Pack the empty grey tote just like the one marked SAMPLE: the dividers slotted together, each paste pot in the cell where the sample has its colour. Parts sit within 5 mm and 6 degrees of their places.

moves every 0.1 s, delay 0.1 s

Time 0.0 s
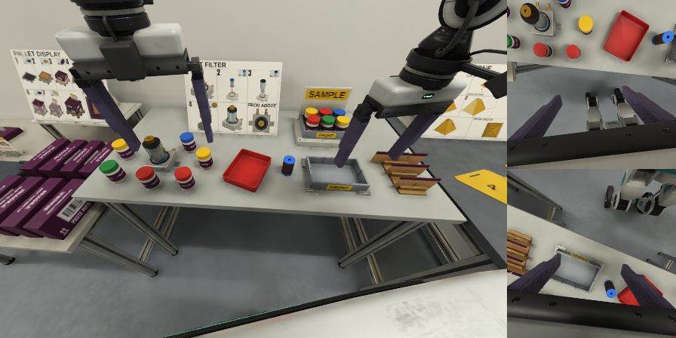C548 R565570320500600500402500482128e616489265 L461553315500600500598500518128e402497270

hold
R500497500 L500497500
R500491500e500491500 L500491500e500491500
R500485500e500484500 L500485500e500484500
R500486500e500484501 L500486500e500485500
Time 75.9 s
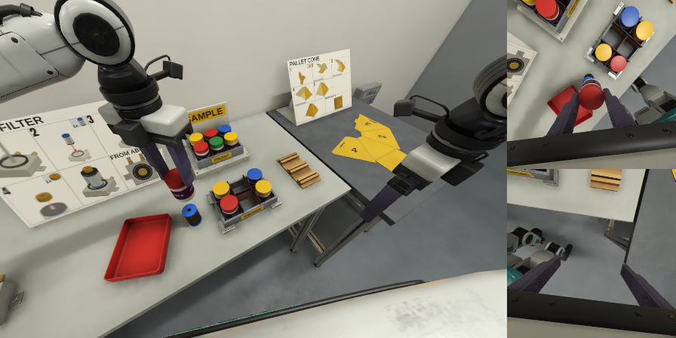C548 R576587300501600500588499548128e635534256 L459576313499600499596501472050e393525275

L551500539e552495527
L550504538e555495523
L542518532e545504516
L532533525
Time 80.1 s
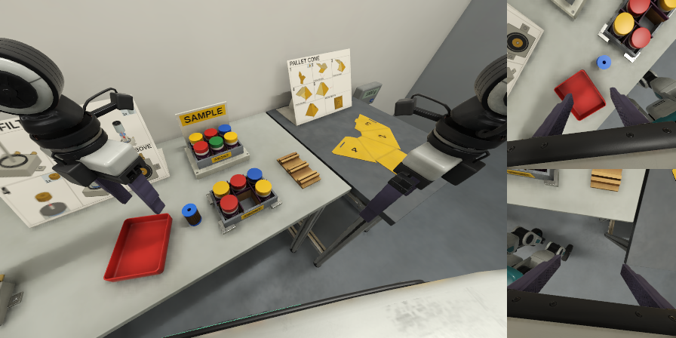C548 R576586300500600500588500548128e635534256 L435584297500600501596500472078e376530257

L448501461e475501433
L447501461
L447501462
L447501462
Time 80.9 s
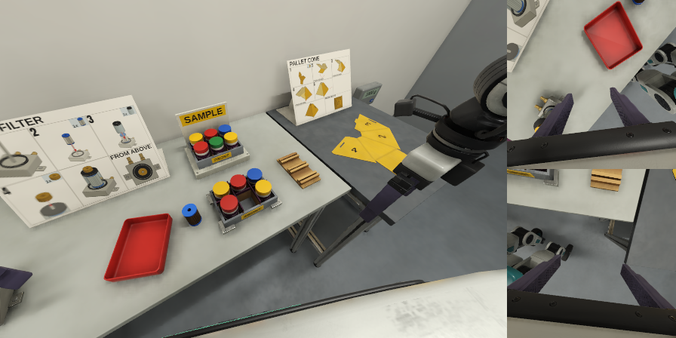C548 R576586300500600500588500548128e635534256 L389585264501600501596499472078e366534196

L447501463e519505457
L448500463e518500463
Re500498501 L448500462e519489468
L447501462e517484475
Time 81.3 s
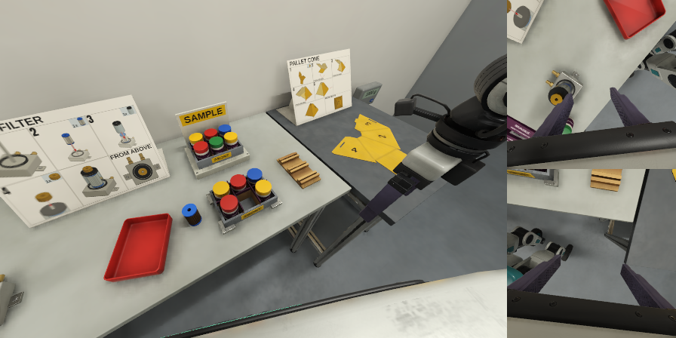C548 R576586300500600500588500548128e635534256 L366585247501600501596499472078e374535176

L446501463e513490482
L447505463e509499488
L448512463
L452522467
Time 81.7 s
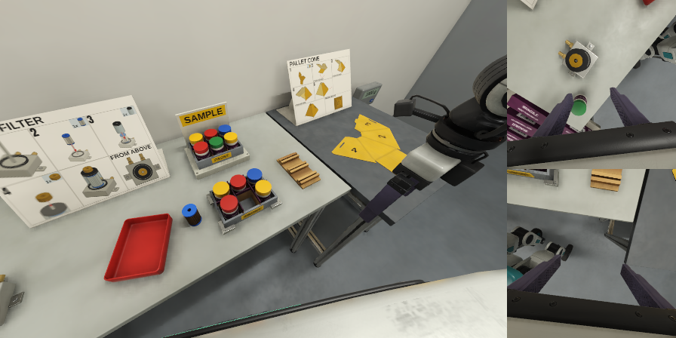C548 R576587300500600500588500548128e635534256 L343587230501600501596499472078e380532167

L458531471
L471535480
L483535489
L492527496
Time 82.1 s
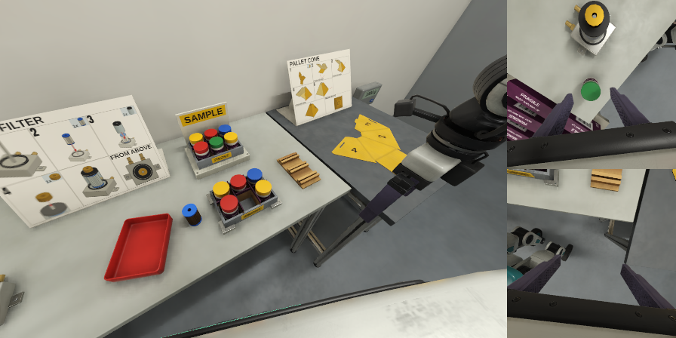C548 R576587300500600500588500548128e635534256 L328600219501600500596499472078e381532167

L497517499
L499508500
hold
hold
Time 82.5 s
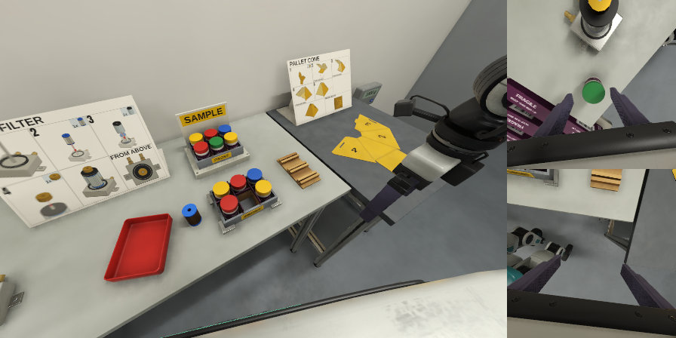C548 R576587300500600500588500548128e635534256 L326606219500600500596500472078e380533167

L501507500e501506498
L502514499e501507498
L502516499e501502499
L502513499
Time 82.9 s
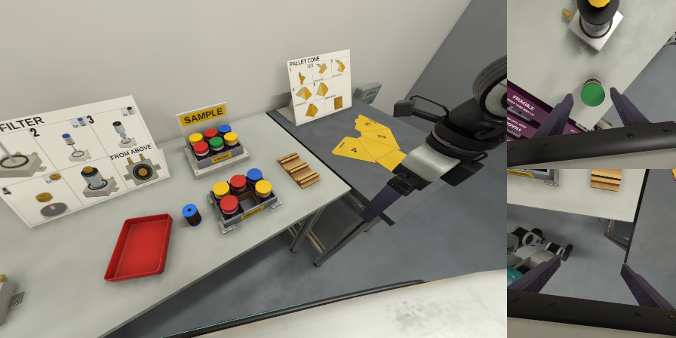C548 R576587300500600500588500548128e635534256 L327610219500600500596500472078e381535167

L502507500
L501502500
hold
L500500500500500500463
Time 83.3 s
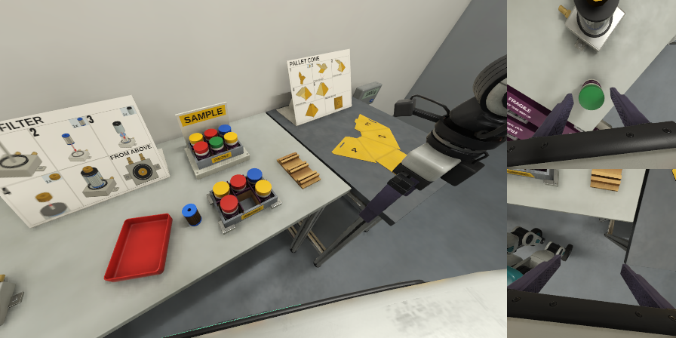C548 R576586300500600500588500548128e635534256 L327613218500600500596500472078e381534167

hold
hold
hold
hold
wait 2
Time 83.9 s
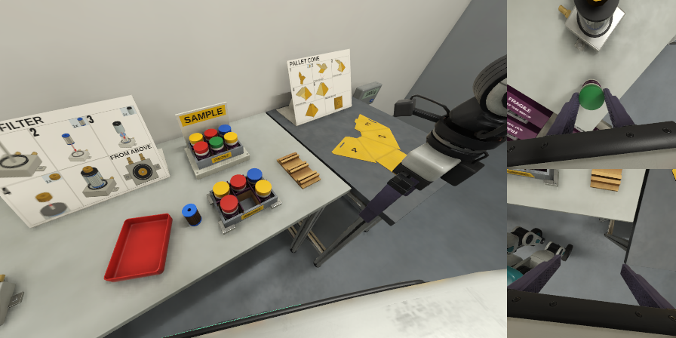C548 R576587300500600500588500548128e635534256 L327613218500600500596500472051e381534167

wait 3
L500491500
L500480500
L500464500
L501449501
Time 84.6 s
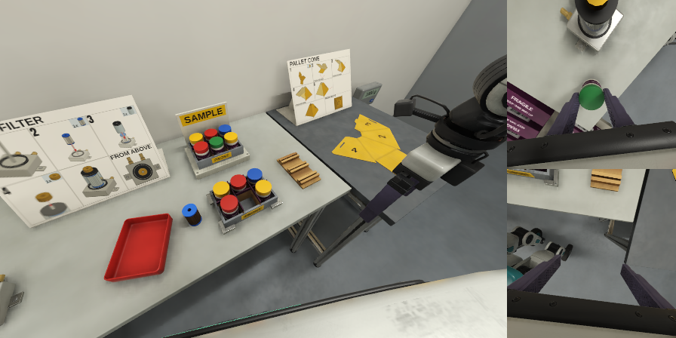C548 R576586300500600500588500548128e635534256 L327609218500600500596500472050e381534166

L506440504e499493502
L513441508e499490502
L526454518e501481501
L539470528e502478501
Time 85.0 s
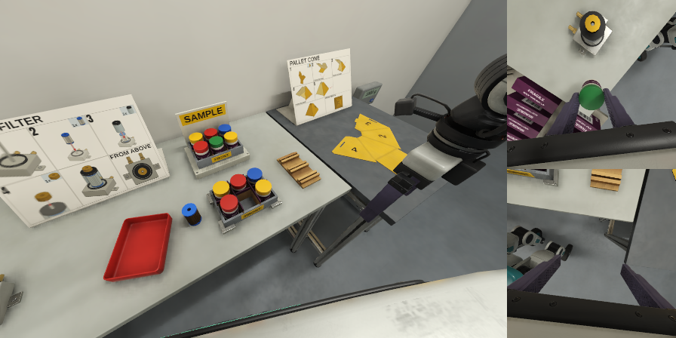C548 R576586300500600500588500548128e635534256 L330584220500600500596500472050e381530166

L548486534e500487503
L552496537e496496506
L554500538e492501510
L555500539e488502515
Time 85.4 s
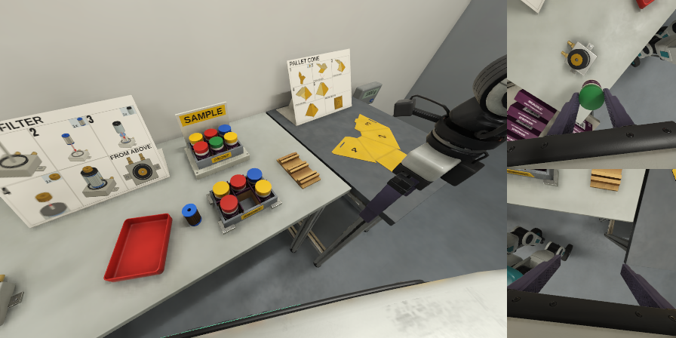C548 R576587300500600500588500548128e635534256 L349576234499600499596501472050e381524167

L555501538e484504522
L554501538e480506531
L554501539e477509540
L555501538
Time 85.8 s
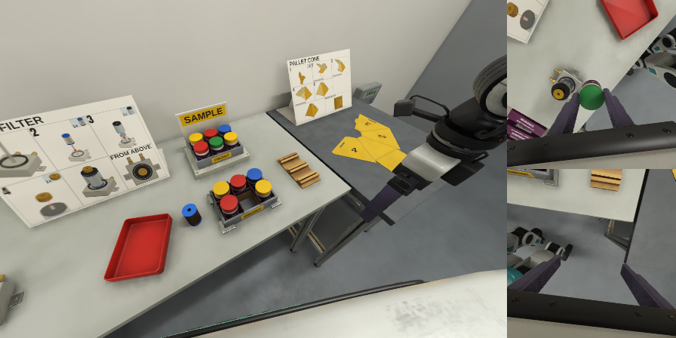C548 R576587300500600500588500548128e635534256 L373576250499600500596501472050e374525177

L555501538
L555500537
L555500536
L556500535e498519580
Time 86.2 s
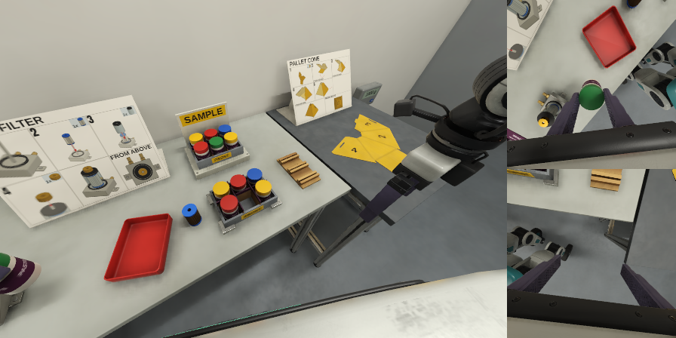C548 R576587300500600500588499548128e635534256 L397576267499600500596501472050e365532203

L557500534e507508578
L557500533e514493571
Re500500499 L557499532e520481563
L557499531e525475557
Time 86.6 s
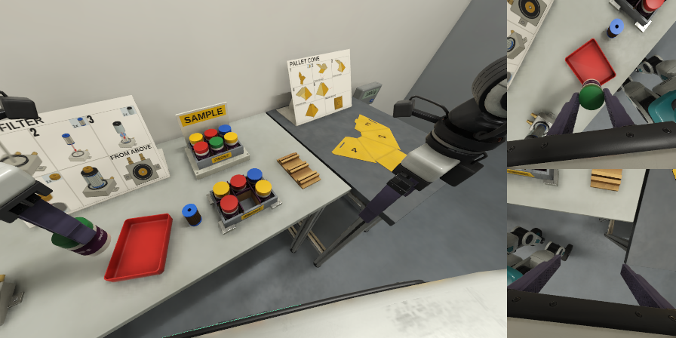C548 R576587300501600500588499548128e635534256 L422577282499600499596501472050e368536238

L557500531e532478555
L557500532
L557500532
L558500531
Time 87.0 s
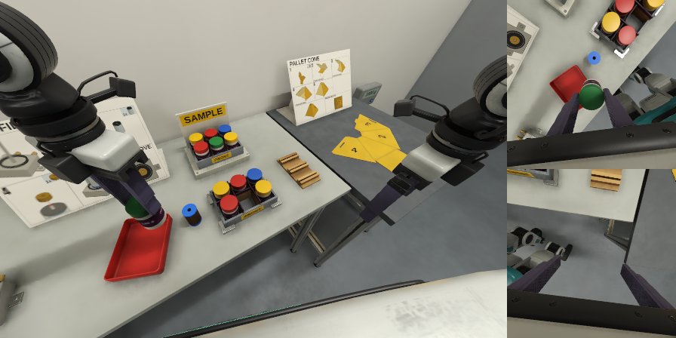C548 R576587300501600500588499548128e635534256 L447577295499600499596501472050e382527264

L558499531
L557500532
L557500532e554492528
L556503531
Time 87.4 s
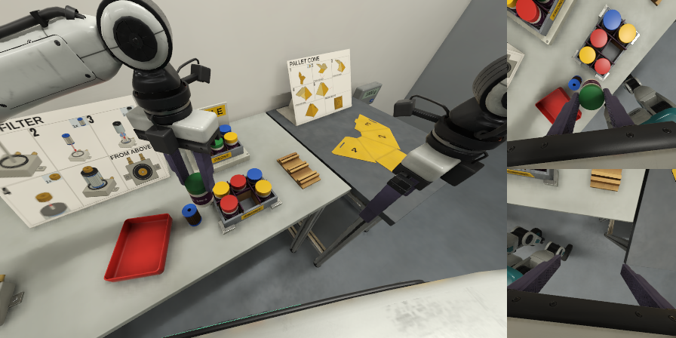C548 R576587300501600500588499548128e635534256 L472577309499600499596501472050e404525282

L548517527
L536533521
L521538513
L508535506
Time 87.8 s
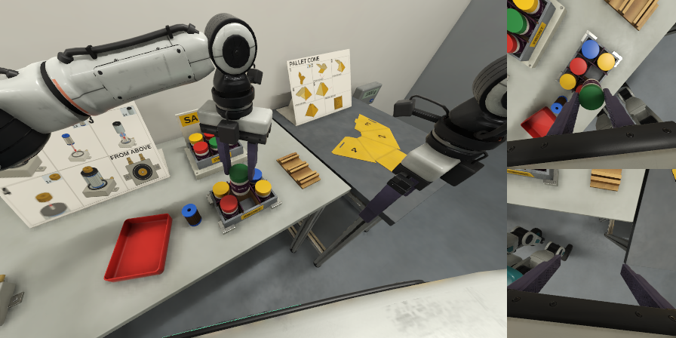C548 R576587300500600500588499548128e635534256 L493584320499600499596501472050e425527290

L502526503
L500516501
L499507501
hold
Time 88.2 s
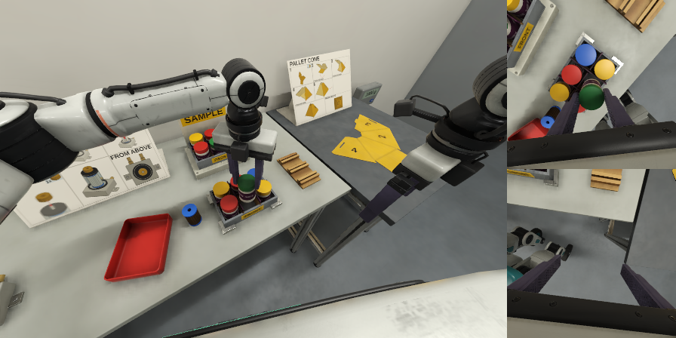C548 R576587300500600500588500548128e635534256 L495596322500600500596500472050e427533291

L500500500
hold
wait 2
L500507500
L500515500
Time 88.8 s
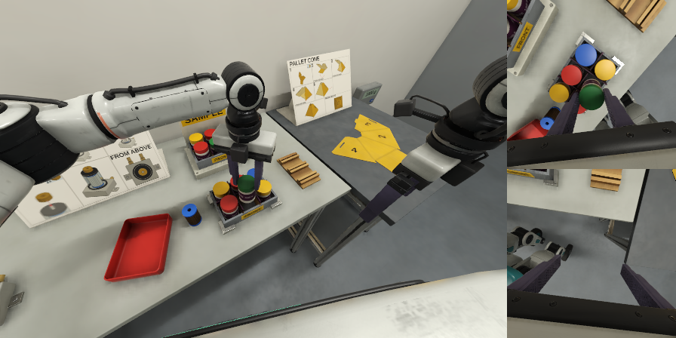C548 R576587300500600500588500548128e635534256 L495597322500600500596500472050e427534291

L499522500e499507500
L499524500
L500523500
L500520500
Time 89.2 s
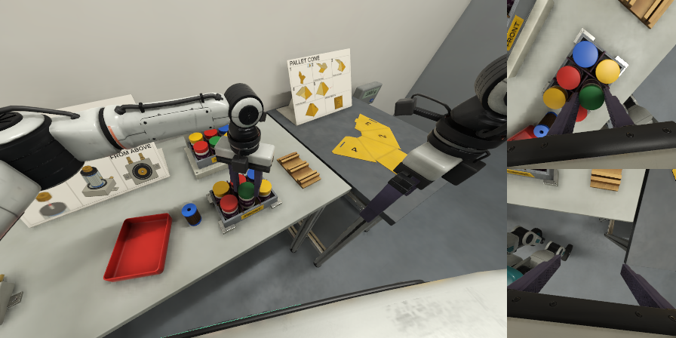C548 R576586300500600500588500548128e635534256 L495606322500600500596500472050e427537291

L499514500
L500508500500500500511
L500503500
hold
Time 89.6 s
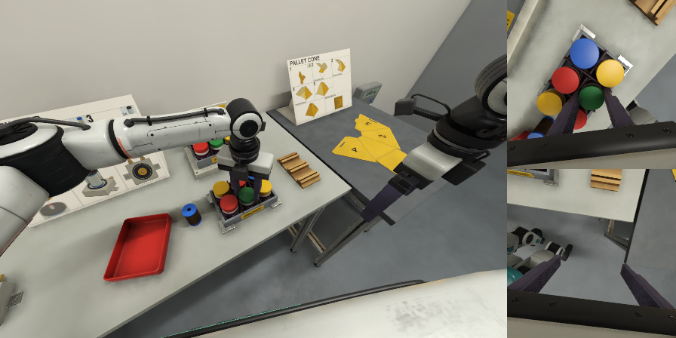C548 R576586300500600500588500548128e635534256 L495611322500600500596500472050e427541291

hold
hold
hold
L500493500
L500483500
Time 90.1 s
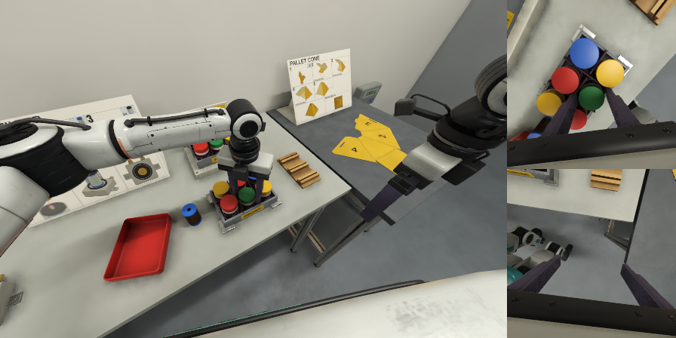C548 R576586300500600500588500548128e635534256 L495611322500600500596500472061e427541291

L500468500
L500456498500500500540
L501449493500500500540
L501451487500500500540e500471499
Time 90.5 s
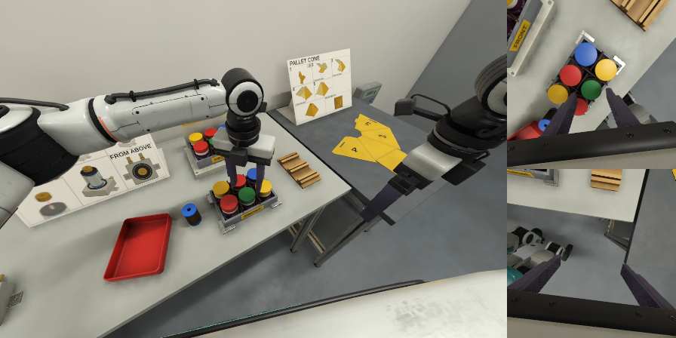C548 R576586300500600500588500548128e635534256 L495596321500600500596500472061e426535291

L502467479500500500540
L502486473499500500540
L501497477499500500535
L501499485
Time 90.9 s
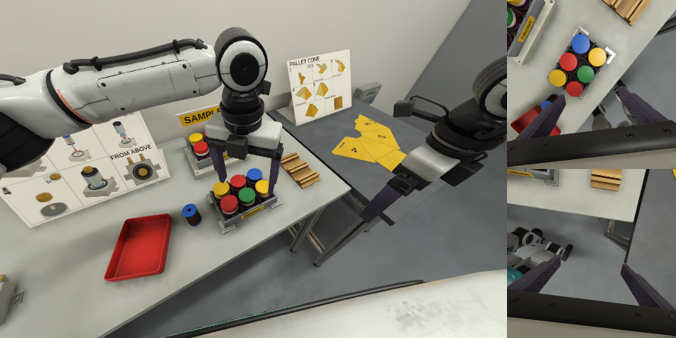C548 R576587300500600500588500548128e635534256 L496584312500600500596500472122e424527290

L501500493
hold
hold
hold
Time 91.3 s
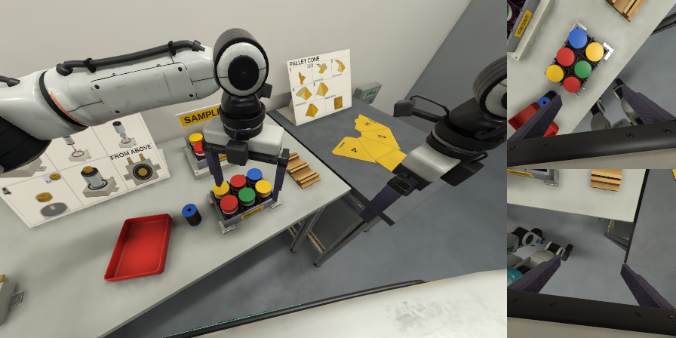C548 R576587300500600500588500548128e635534256 L496584309500600500596500472128e424527290

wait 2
L501501500
hold
L500500500
hold
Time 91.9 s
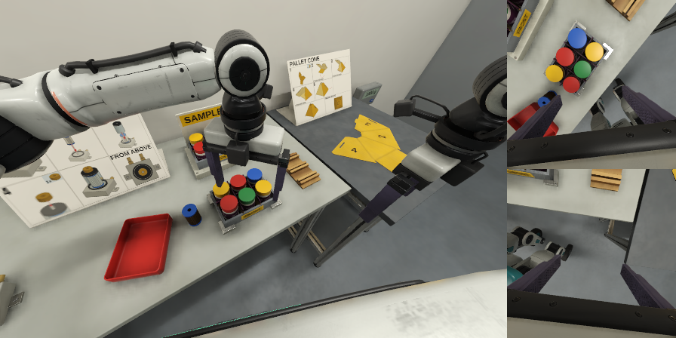C548 R576587300500600500588500548128e635534256 L496584309500600500596500472128e424527290

hold
hold
hold
hold
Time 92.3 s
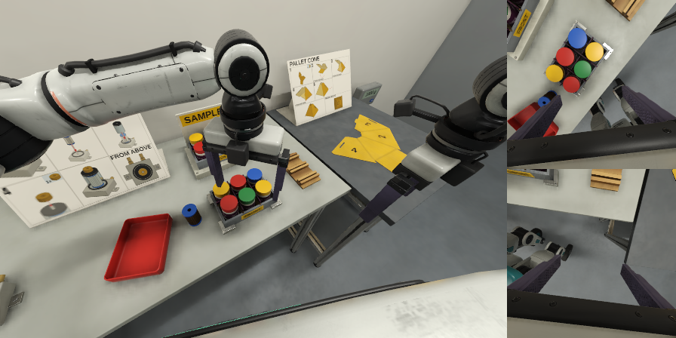C548 R576587300500600500588500548128e635534256 L496584309500600500596500472128e424527290

hold
hold
hold
hold
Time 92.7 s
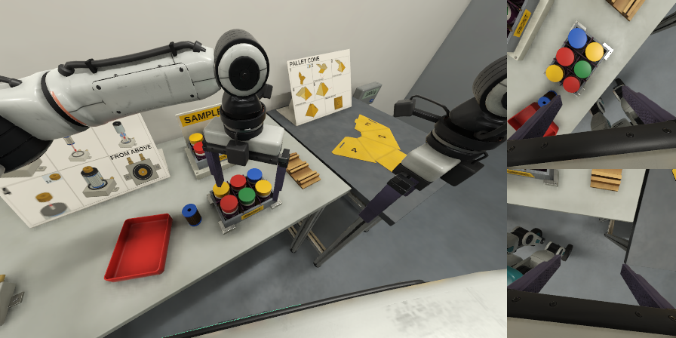C548 R576587300500600500588500548128e635534256 L496584309500600500596500472128e424527290

done
